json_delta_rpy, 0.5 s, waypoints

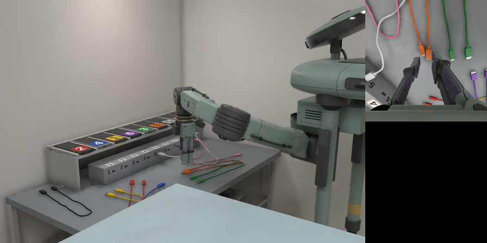R 648 175 64, 0 -1 -100, -93 37 -1, 25. Base. Camera -376 1259 570, 67 -70 -23, -73 -69 -2

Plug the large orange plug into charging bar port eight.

{"arm": {"position": {"x": -4.7, "y": 8.8, "z": -12.5}, "rotation": {"roll": 0.3, "pitch": 0.4, "yaw": 2.0}}, "base": {"forward": 0.3, "left": 0.0, "turn_left": 0.0}}
